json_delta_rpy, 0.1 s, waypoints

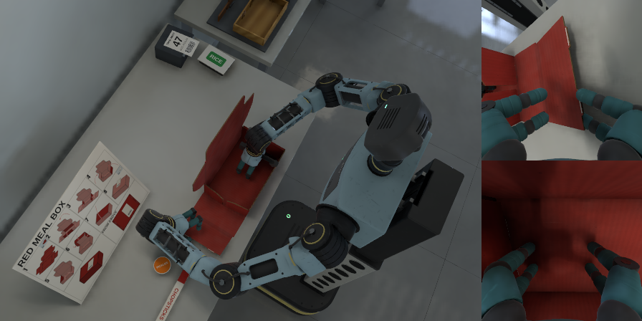R 373 -23 17, 0 -1 -100, -2 100 -1, 75, tips 19 -46 131, 19 45 131, -19 45 131, -19 -46 131. L 410 289 22, -45 -40 -80, 17 84 -51, 34, tips 19 25 109, 19 -25 109, -19 -25 109, -19 26 111. Base. Camera 230 621 1594, 10 -37 -92, -85 -51 11

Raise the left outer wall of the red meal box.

{"right": {"position": {"x": -0.6, "y": -1.1, "z": -11.3}, "rotation": {"roll": -2.7, "pitch": 0.6, "yaw": -0.1}, "grip": 0.66, "thumb": {"thumb_x": 0.0, "thumb_y": 1.0, "thumb_z": 0.1}, "index": {"index_x": 0.0, "index_y": -1.3, "index_z": 0.8}, "middle": {"middle_x": 0.0, "middle_y": 11.8, "middle_z": -0.3}, "ring": {"ring_x": 0.0, "ring_y": 0.5, "ring_z": 0.2}}, "left": {"position": {"x": 0.7, "y": -11.7, "z": 11.8}, "rotation": {"roll": -3.8, "pitch": -14.3, "yaw": 7.7}, "thumb": {"thumb_x": 0.0, "thumb_y": 0.3, "thumb_z": 1.2}, "index": {"index_x": 0.0, "index_y": 0.6, "index_z": 0.6}, "middle": {"middle_x": 0.0, "middle_y": 0.4, "middle_z": 0.6}, "ring": {"ring_x": 0.0, "ring_y": -1.8, "ring_z": -0.6}}, "base": {"forward": -0.6, "left": 0.4, "turn_left": 0.0}}
